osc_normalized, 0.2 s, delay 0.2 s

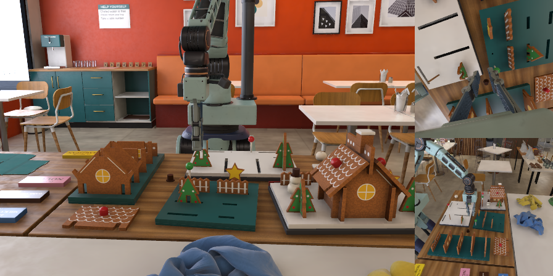R 525 -32 123, 0 0 -100, 100 -5 0, 25. Base. Camera 1530 52 382, -97 -5 -24, -5 100 -1

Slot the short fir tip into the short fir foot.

[0.273, -0.019, -0.003, 0.007, -0.004, -0.025, 0.63, 0.000, 0.000, 0.000]
